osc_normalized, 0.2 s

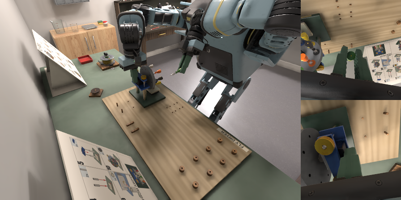R 587 -37 135, 0 0 -100, 100 1 0, 0. L 428 100 195, 56 17 -81, 23 91 35, 14. Base. Camera 856 522 522, -41 -65 -64, -83 55 -3

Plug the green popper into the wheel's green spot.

[0.000, 0.000, 0.000, 0.000, 0.000, 0.000, 1.00, -0.025, -0.336, -0.013, -0.296, -0.170, 0.159, 0.99, 0.000, 0.000, 0.000]
